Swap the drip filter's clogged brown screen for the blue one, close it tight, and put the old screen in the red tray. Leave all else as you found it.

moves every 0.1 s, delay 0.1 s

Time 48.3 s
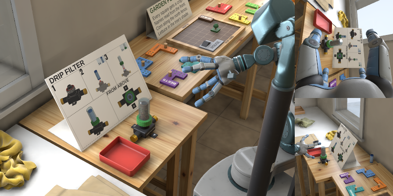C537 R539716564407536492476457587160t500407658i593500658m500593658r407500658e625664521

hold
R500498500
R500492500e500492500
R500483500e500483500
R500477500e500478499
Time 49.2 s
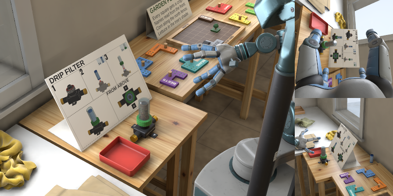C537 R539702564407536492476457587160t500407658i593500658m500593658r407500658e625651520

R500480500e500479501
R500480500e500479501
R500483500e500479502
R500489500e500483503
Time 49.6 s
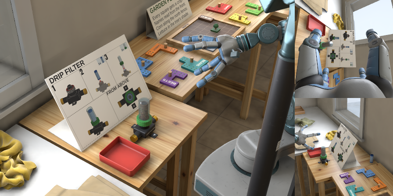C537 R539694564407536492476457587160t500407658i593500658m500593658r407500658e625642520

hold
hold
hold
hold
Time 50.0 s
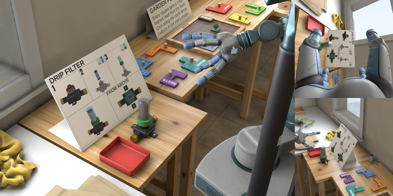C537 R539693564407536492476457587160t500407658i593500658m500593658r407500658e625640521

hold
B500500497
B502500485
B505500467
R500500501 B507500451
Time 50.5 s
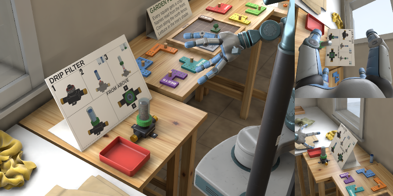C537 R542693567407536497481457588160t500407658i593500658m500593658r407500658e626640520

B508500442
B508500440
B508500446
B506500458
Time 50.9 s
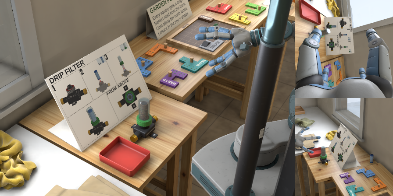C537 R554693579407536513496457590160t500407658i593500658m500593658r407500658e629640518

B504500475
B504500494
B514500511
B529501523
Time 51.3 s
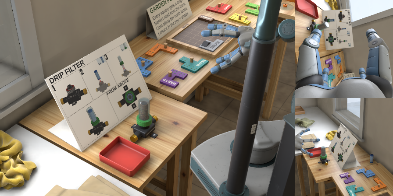C537 R557692582408535517500457590160t500407658i593500658m500593658r407500658e629640518

R497501503 B541501531
B545501532
B541501529
B530501522
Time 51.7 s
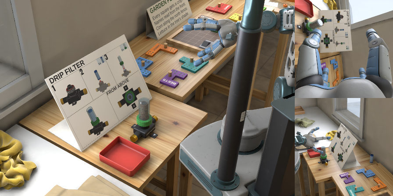C537 R540693594407536508492457590160t500407658i593500658m500593658r407500658e620640535

B514500510
R502499498
hold
hold
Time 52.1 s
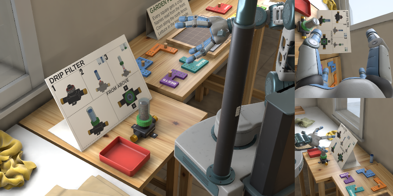C537 R535692597407536506489457590160t500407658i593500658m500593658r407500658e614640542

hold
hold
hold
hold
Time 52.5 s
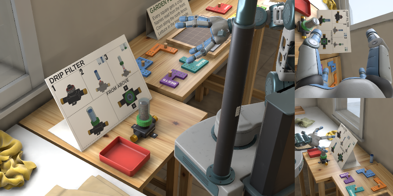C537 R535693597407536506489457590160t500407658i593500658m500593658r407500658e614640543

R498501499499501499500t500504500i496500500m500496500r504500500
R497503497497501497500t500512500i488500500m500488500r512500500
R494505494494502495500t500512500
R491507492491504493500t500511499i489500499m500489499r511500499
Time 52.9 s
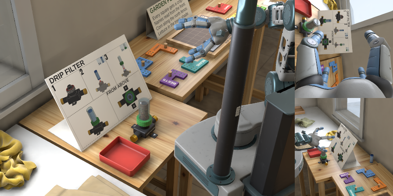C537 R534694596408540506489462592147t500417658i584500658m500584658r416500658e614640541

R487510489488505490500t500511499i490500499m500490499r511500499
R484512488486507488500t500512500i489500500m500489500r511500500
R484513487486508487500t500513500i488500500m500488500r512500500
R485513486487509487500t500513500i488500500m500488500r512500500
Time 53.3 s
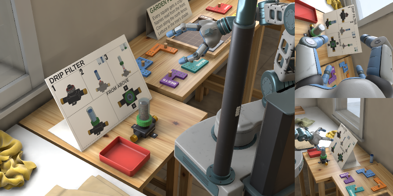C537 R527700591417555505494482598120t500432657i571500658m500571658r429500658e615641536

R485512486487510487500t500512500i488500500m500488500r512500500
R484512487487510487500t500512500i488500500m500488500r512500500
R484512487488511487500t500512500i488500500m500488500r512500500
R484513486489511487500t500505500i488500500m500488500r512500500
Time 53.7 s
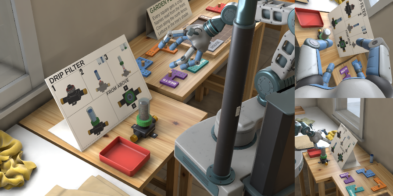C537 R521706585430571504507501600089t500448657i557500658m500557658r444500658e619642540

R484513486489512487500t500505500i495500500m500495500r505500500
R483513487490513487500i495500500m500495500r505500500
R482513487491513487500t500504499i495500499m500495499r505500499e481496526
R483513486491513487500t500510498i484500497m500484497r516500497e474495523
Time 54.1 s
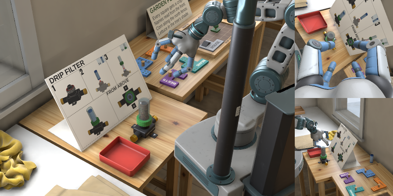C537 R514712579446584504527513595077t500453657i549500657m500549657r451500657e615641552

R484513485492513487500t500503499i495500499m500495499r504500499
R483513486492513487500t500497501i503500501m500502501r497500501
R483514487493514487500
R483514486494515487500m500505501
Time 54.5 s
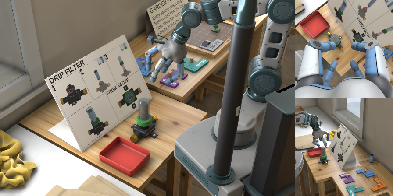C537 R508718573465594502549517585072t500454657i546500657m500545657r454500657e600640560

R483514486495515487500
R483514487495515487500
R483514487496515487500
R483513487497515488500
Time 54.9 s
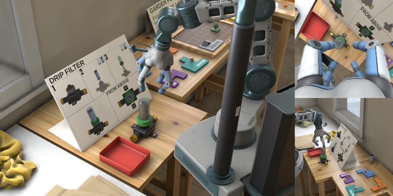C537 R501724567485599501570510570075t500453657i548500658m500547657r453500658e581642564

R486512489498513489500
R489510491499510491500
R492507494499507494500
R495504496500504497500
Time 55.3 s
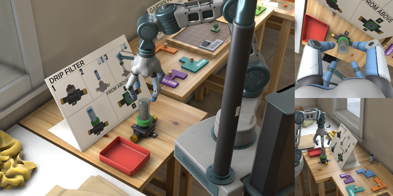C537 R497728563498600500581502559075t500453657i548500658m500547657r453500658e569644565

R498501498500502499500
hold
R500500500
hold
R500501500t500501500i499500500m500499500r501500500
R500504500500501500500t500504499i493500499m500493499r507500499
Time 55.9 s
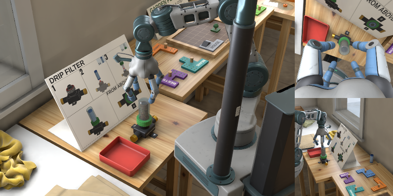C537 R496729562500600500583500556075t500453657i548500658m500547657r453500658e565645565

R500509501500503500500t500501500i499500500m500499500r501500500
R500517501500507500500t500505499i492500498m500492498r508500498
R500525501500511500500t500499500i501500500m500502500r498500500
R500533501500514500500
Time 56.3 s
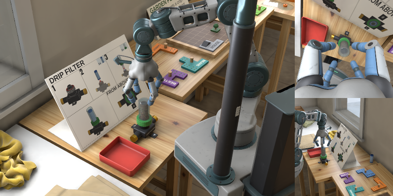C537 R496735562500600500587500550066t500457657i542500657m500542656r458500657e563646565

R500538501500516500500t500498501
R500535501500514500500
R500529501500510501500
R500523500500505501500
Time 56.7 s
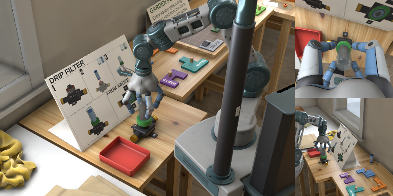C537 R496750563501600500595499531072t500455658i545500657m500546657r455500657e558649565

R500519500
R499514500
R500510500e498506498
R501505500
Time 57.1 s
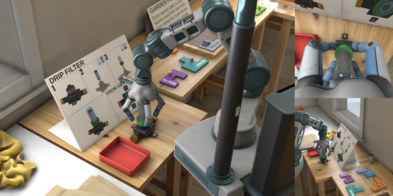C537 R495757563500600500596500528072t500455658i545500657m500546657r455500657e555652564

R501501500
hold
hold
R501502499t500506500i495500501m500495501r505500501
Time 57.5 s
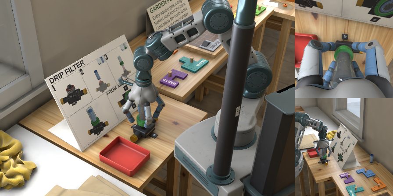C537 R495758563500600500596500528072t500455658i545500657m500546657r455500657e555652564

R502504499t500512500i489500501m500489501r511500501
R502503499i489500500m500489500r512500500
Rt500505499i493500498m500493498r507500498
Rt500512495i482500492m500483493r517500493
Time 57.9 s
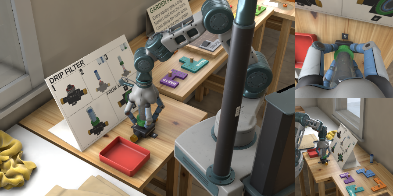C537 R496759562500600500596500528055t500463658i537500658m500537658r463500658e555652564

Rt500521490i469500485m500471486r530500486
Rt500525488i463500481m500465482r535500482
Rt500527487i460500478m500462479r539500479
R500499500500497500500t500527487i459500477m500461479r540500478
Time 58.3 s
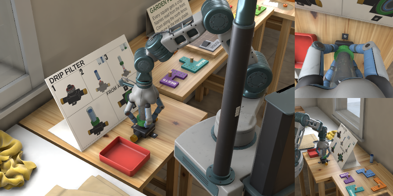C537 R496760562500600500596500529051t500465656i535500657m500535656r465500657e555652564

R500499500500478500500
R500499500500456500500
R500499500500446500500
R500499500500444500500
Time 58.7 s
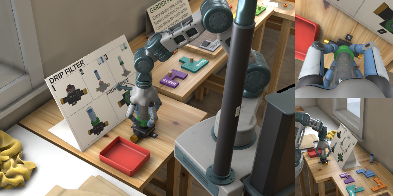C537 R496759562500600500568500573051t500465656i535500657m500535656r465500657e554651565

R500499500500444500500
R500499500500445500500
R500499500500445500500e501499500
R500499500500445500500
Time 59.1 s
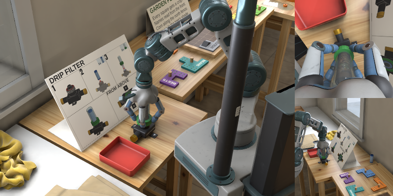C537 R496759562500600500492500600051t500465656i535500657m500535656r465500657e553650565

R500499500499445500500
R500499500499445499500
R500499500500445500500
R500499500500445500500
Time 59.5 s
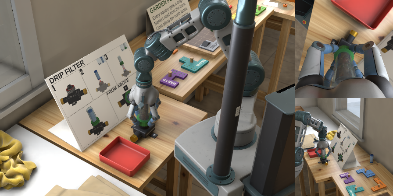C537 R496759562500600500428500569051t500465656i535500657m500535656r465500657e553650566

R500499500500445500500
R500499500500445500500e501500500
R500499500500444500500
R500499500500445500500
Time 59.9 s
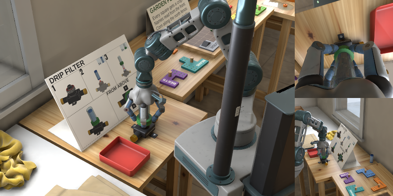C537 R496759562499600500402499482051t500465656i535500657m500535656r465500657e552649566

R500499500500445499500
R500499501501445500500
R500499501501445500500
R500499500500445500500
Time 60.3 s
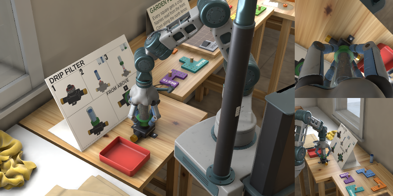C537 R496759563500600500446500416051t500465656i535500657m500535656r465500657e552648566

R500499500500445499500
R500498500501445500500
R500498500501445500500e502502498
R500498500500445500500
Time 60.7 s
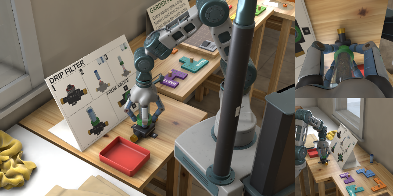C537 R496759563500600500526500403051t500465656i535500657m500535656r465500657e551648566

R500497500500445500500
R500497500500445500500
R500496500500445501500
R500496500500449501500i459499477m501460478r540499478
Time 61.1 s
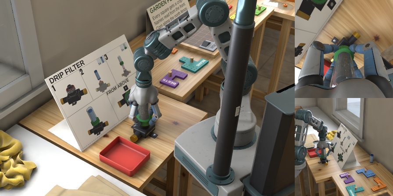C537 R496759562500600500589500454051t500465656i535500657m500535656r465500657e551647567

R500496500500468500500
R500496500500488500500
hold
hold
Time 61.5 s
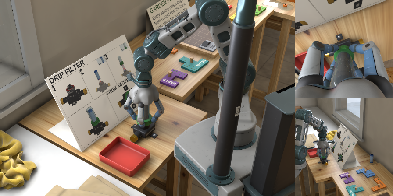C537 R496759562500600500598500482051t500465656i535500657m500535656r465500657e550647567

Rt500520492i468499485m501469486r531499485
Rt500507497i488500496m500489496r511500496
R500496500500501501500t500499500i501500500m500501500r499500500
R501496500500502500500t500497500i503500500m500503500r497500500
R501497500500504500500t500497500i503500500m500503500r497500500
R500500500500508500500
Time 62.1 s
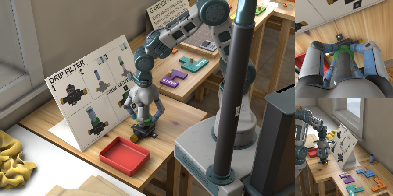C537 R496758562500600500598500480056t500463656i538500657m500538657r462500657e551646567

R500501500500523500500t500498500i503500500m500502500r497500500
R501501500500539500500t500498501i503500500m500502500
R501500500500549500500t500498501m500502500r498500500
R500500500500553499500t500498501e502503499
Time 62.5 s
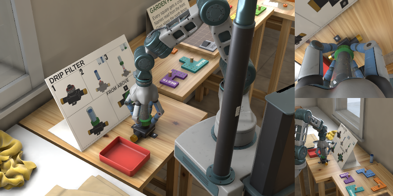C537 R496758563499600500581500441062t500459657i541500657m500541657r459500657e551646567

R500500500500555499500i501500500r499500500
R501500500500555500500t500499500m500501500
R500501500500555500500
R500501500500555500500
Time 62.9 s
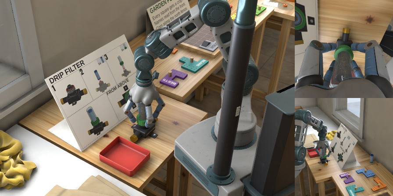C537 R496758562500600500511500401065t500458657i542500657m500542657r458500657e552647566

R500500500500555500500
R500500500500555500500
R500500500500555500500e504504498
R500500500500555500500
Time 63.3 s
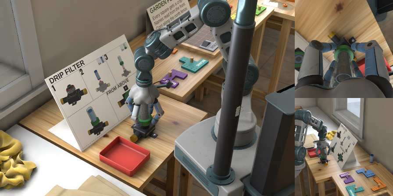C537 R496758562500600500434500425065t500458657i542500657m500542657r458500657e552648566

R501500500499555500500
R500500500499555500500
R500500501500555500500
R500500500500555500500
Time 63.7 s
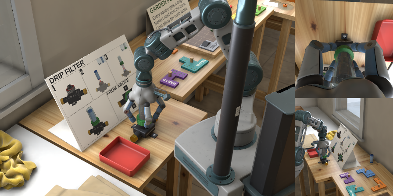C537 R496758563500600500401500488065t500458657i542500657m500542657r458500657e553649566

R500500500500555500500
R500500500500555500500
R500500500500555500500
R500500500500555501500e504504498
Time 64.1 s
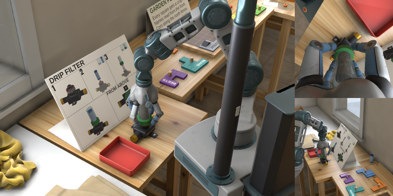C537 R496758563500600500431500573065t500458657i542500657m500542657r458500657e553649566

R500500500500555501500
R501500500500555500500
R499500500500555500500
R500501500500555500500
